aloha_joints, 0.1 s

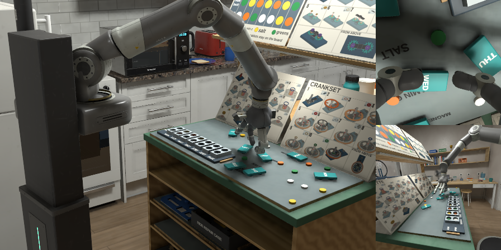R joints 48 58 33 90 -43 47 -77, 622 -215 59, 6 12 -99, 49 86 14, 34, tips 0 -30 158, 30 120 161, 0 27 160, -30 124 157. Torso joints 916. Base. Camera -692 -1242 702, 65 69 -32, 73 -69 0
[0.830, 1.020, 0.569, 1.579, -0.752, 0.815, -1.340, 0.22, 0.000, -0.030, 0.158, 0.030, 0.120, 0.161, 0.000, 0.027, 0.160, -0.030, 0.124, 0.157, 0.916, 0.000, 0.000, 0.000]

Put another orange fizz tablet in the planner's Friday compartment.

[0.857, 1.088, 0.565, 1.421, -0.759, 0.914, -1.476, 0.22, 0.000, -0.030, 0.158, 0.030, 0.124, 0.157, 0.000, 0.027, 0.160, -0.030, 0.125, 0.157, 0.916, 0.000, 0.000, 0.000]
